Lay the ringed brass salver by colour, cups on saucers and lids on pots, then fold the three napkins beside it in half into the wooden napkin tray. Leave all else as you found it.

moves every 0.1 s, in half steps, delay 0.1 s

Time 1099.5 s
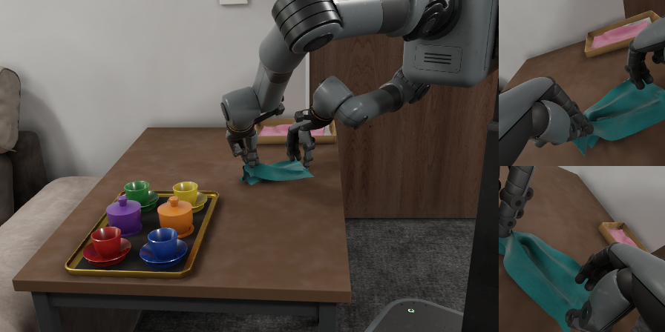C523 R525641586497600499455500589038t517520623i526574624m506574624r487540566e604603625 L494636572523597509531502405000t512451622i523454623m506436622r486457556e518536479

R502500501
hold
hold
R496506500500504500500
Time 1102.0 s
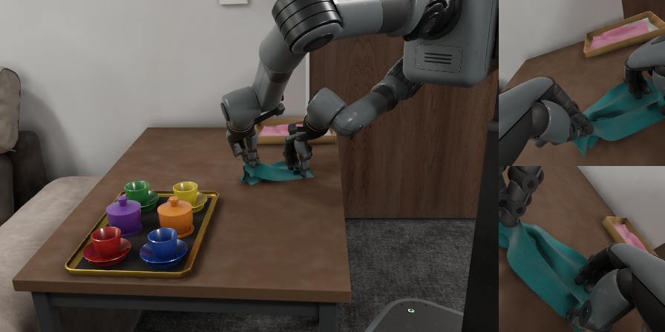C523 R523648586501600502458499591032t517522623i526572625m506570624r487540566e599600625 L494636572522597509530502405000t512451622i523454623m506436622r486457556e518536479

R503504499t500504500
Rt500504500i499495500m500496500
R501504498t500504500i499494500m500495500
R501504496t500504500m500495500
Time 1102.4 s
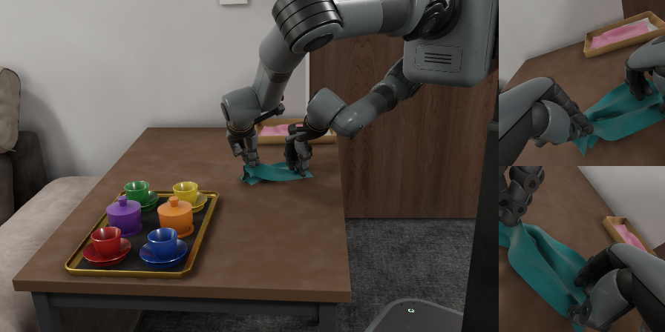C523 R523647586501600502458499591024t517526624i525568625m506564625r487540566e599600625 L494636572522597509530502405000t512450622i523454623m506436622r486457556e518536479

Rt500504500i499493500m500495500
R503504497t500504500i499493499m500495500
Rt500504500i499492499m500495500
R503504497t500504500i500499499m500495500
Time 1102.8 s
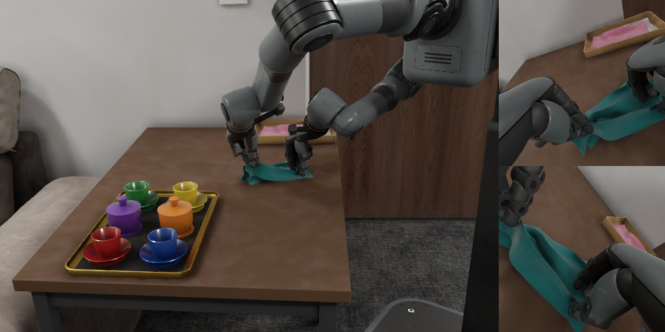C523 R523647586501600502458499591014t517530624i525563625m506559625r487540566e599600624 L494636572522597509530502405000t512450622i523454623m506436622r486457556e518536479

Rt500505500i500501500m500495500
Rm500494500
Rt500505500m500494500
Rt500506500m500494500
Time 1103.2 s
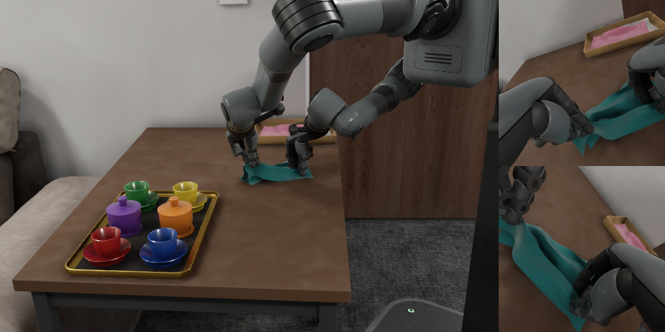C523 R524647585501600501458499591008t517533624i525562625m506553625r487540566e599600624 L494636572522597509530502405000t512450622i523454623m506436622r486457556e518536479

Rt500506500m500495500
Rt500507500
Rt500508497i500496499m500497498
Rt501517494i499491498m500492496r500500498
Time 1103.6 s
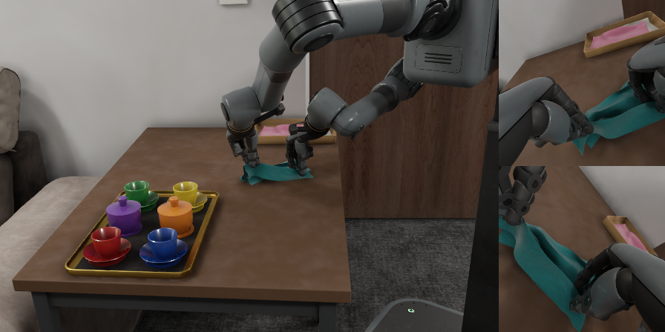C523 R524647585501600501458499591003t517536625i525562625m506549626r487540566e599600624 L494636572522597509530502405000t512450622i523454623m506436622r486457556e518536479

Rt503525490i499487496m500489493r500500497
Rt503526489i499489496m500487492
Rr500500497
Rm500487493r500500497
hold
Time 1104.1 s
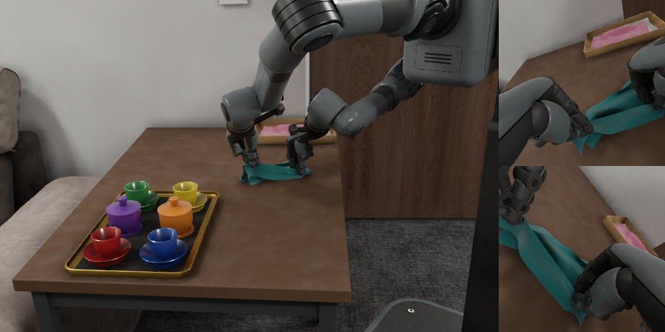C523 R524648585501600501458499591000t518540624i524554623m506549625r487540563e599600624 L494636572522597509530502405000t512450622i523454623m506436622r486457556e518536479

Rr500500497
hold
R500500500499500502500r500501497e495496507
R499498502499500504500e494494515
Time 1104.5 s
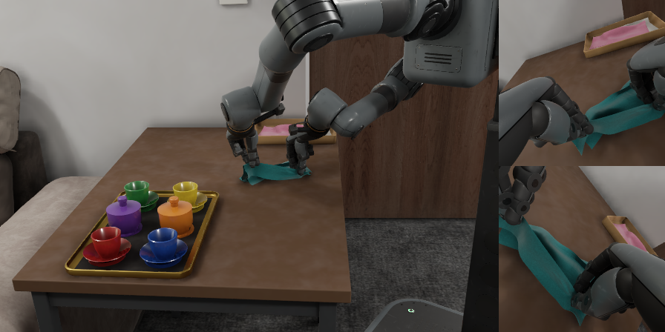C523 R524647585501600501458499591000t518540623i524554623m506549625r487540560e599600624 L494636572522597509530502405000t512450622i523454623m506436622r486457556e518536479

R501492503498500506500r500501498e495494519
R501486503497498507500r500501498e499496521 L499498502e496494505
R501482503496498509500
R501482503496498509500r500501499 L499498504
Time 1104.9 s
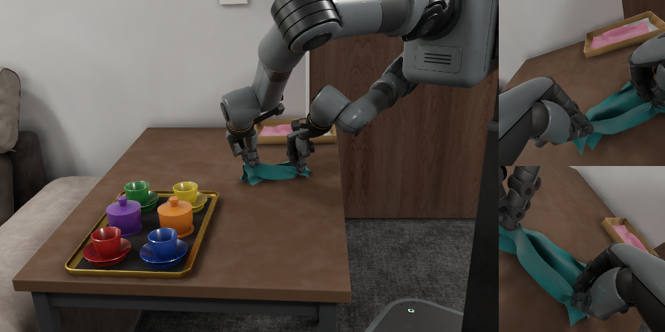C523 R524645586496600500458499591000t518541623i524555623m506548625r487542557e598599628 L494636573522597509530502405000t512450622i523454623m506436622r486457556e518536479

R501480503496498511500 L499498504
R500478506495498513500 L496496505500498500500
R499476508495498513500 L495496507
R498476510496498511500 L496494509502500501500
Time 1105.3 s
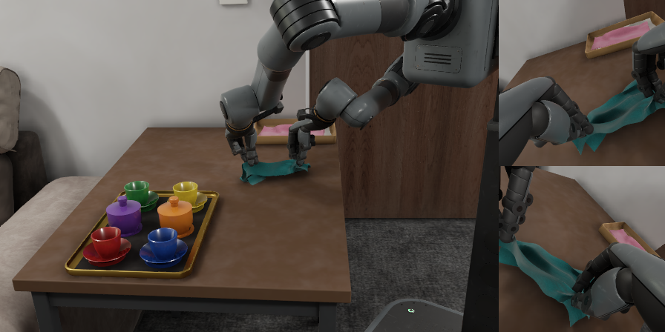C523 R523641586487599496456498590000t518541623i524555623m506548625r486543556e600599632 L493635573522597509531502405000t512450622i523454623m506436622r486457556e517536480

R498474510498498510500 L496494509
R498474510498498510500 L496490511
R498472510498498510500 L496486511503500499500
R498472512499500508500e500492517 L496480511504500500500
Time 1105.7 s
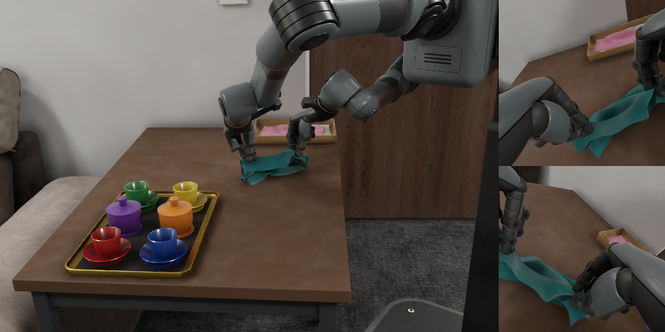C523 R523635588480598493455497589000t518541623i524555623m506548625r486543556e602599636 L492633576522597510531503405000t512450622i523454623m506436622r486457556e517536480

R496472511502502507500 L493478512504500501500
R496472511502502505500 L493476512504502501500
R496472511503502503500 L495474513504502500500
R496472511504502501500 L495472513504502500500
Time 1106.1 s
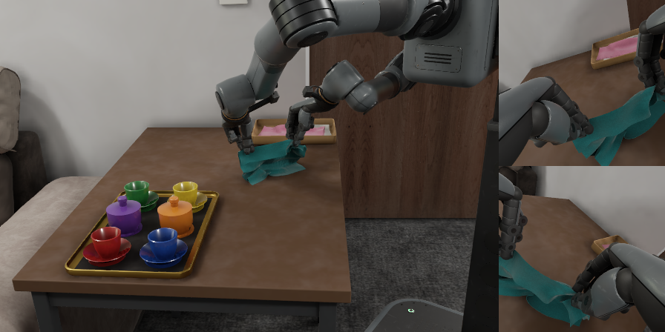C523 R522629591475597494456494590000t518541623i524555623m506548625r486543556e602598639 L491628578522597513530506405000t512450622i523454623m506436622r486457556e517535480

R496472511504502501500 L494472515
R496476509503502503500 L495474513504502501500
R496478509503502503500 L496478511
R497482507 L496482509503500499500
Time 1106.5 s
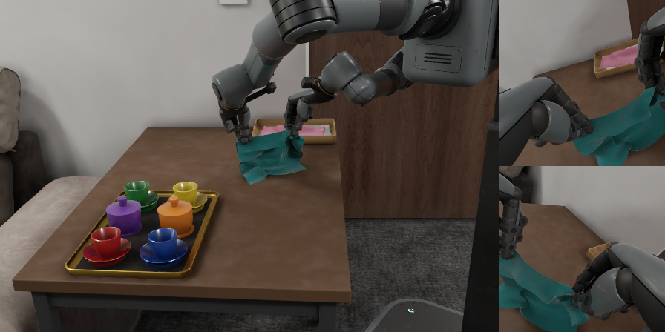C523 R521623593473596497458491590000t518541623i524555623m506548625r486543556e601597640 L490623581522596516529509405000t512450622i523454623m506436622r486457556e517533481

R498488506502502501500 L498488506503500499500
R499494504 L499494504
hold
hold
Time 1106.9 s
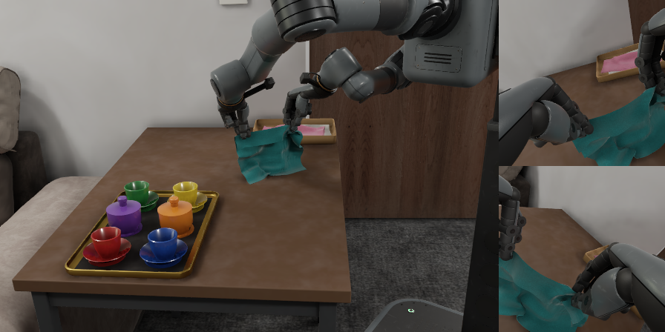C523 R520621595473596498459490590000t518541623i524555623m506548625r486543556e600596640 L489620583522596517529510405000t512450622i523454623m506436622r486457556e517532481

hold
hold
R500492500e496488505 L500492500e500492500
R500478500e496474505 L500478500e500478500
R502462501e499464502 L500462500e500462500
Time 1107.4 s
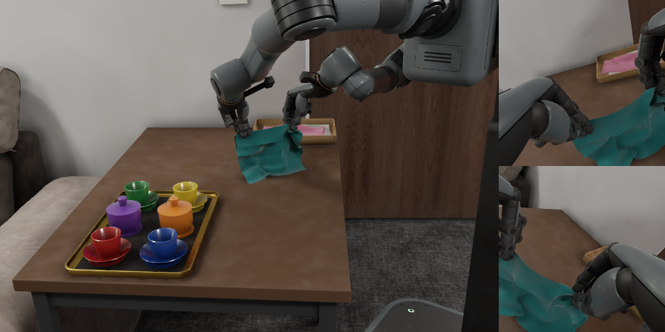C523 R520619595473596499459490590000t518541623i524555623m506548625r486543556e600595640 L489619583522596517529510405000t512450622i523454623m506436622r486457556e517532481

R503452499e500460500 L502450501e503454499
R503450499e498458499 L502450501e503456499
R500454500e500458500 L500456500e501458498
R498460499e500460500 L498460499e500460500
